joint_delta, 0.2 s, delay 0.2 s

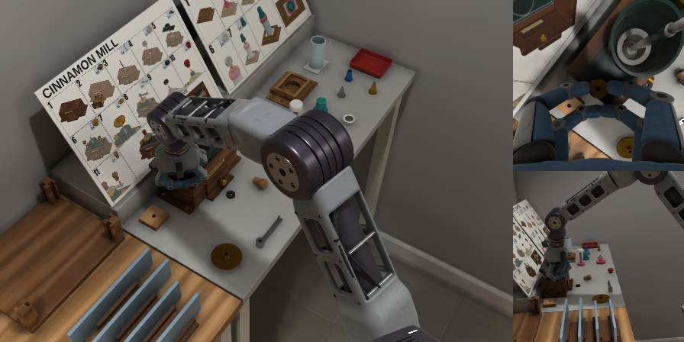R joints 13 29 93 -9 48 129, 915 -168 75, 15 -15 -98, -73 -69 0, 19, tips 18 -17 131, 18 18 130, -18 9 128, -18 -2 128. Torso joints 314. Camera 252 534 1194, 36 -55 -75, -83 -55 1

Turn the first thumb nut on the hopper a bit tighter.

R496504494490509554484t500516490i500476485m500482488r500517487
